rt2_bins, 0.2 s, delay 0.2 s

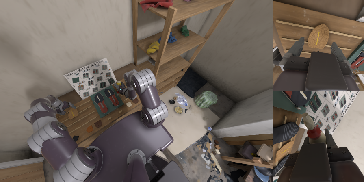R 528 -154 140, 95 22 -23, 5 59 81, 43. L 573 339 78, 0 0 -100, 1 -100 0, 94. Base. Camera -4 -20 906, 41 -29 -86, -56 -83 1

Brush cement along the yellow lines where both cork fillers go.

0 111 97 124 176 142 91 163 128 128 128 128 128 128 1 128 128 128
